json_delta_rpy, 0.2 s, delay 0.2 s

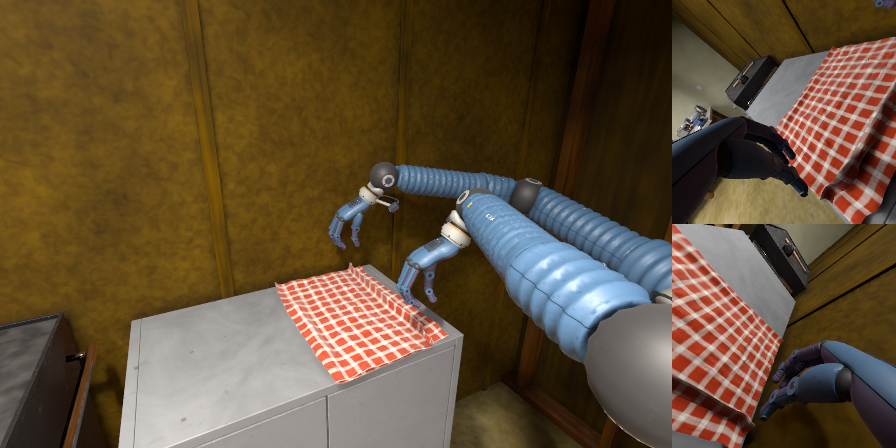R 732 -702 1025, 4 -16 -99, 97 24 0, 32, tips 15 18 145, 23 65 142, 6 65 142, -11 66 138. L 584 -371 1023, 0 0 -100, -99 -14 0, 32, tips 15 -18 144, 23 -65 142, 6 -65 142, -11 -65 137. Camera 796 334 1455, -2 -94 -33, -100 2 -1

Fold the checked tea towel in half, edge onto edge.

{"right": {"position": {"x": -4.8, "y": -10.7, "z": -29.9}, "rotation": {"roll": 0.5, "pitch": 0.9, "yaw": 1.6}}, "left": {"position": {"x": -3.9, "y": -3.6, "z": -29.7}, "rotation": {"roll": -0.1, "pitch": 0.6, "yaw": 3.3}, "grip": 0.28}}
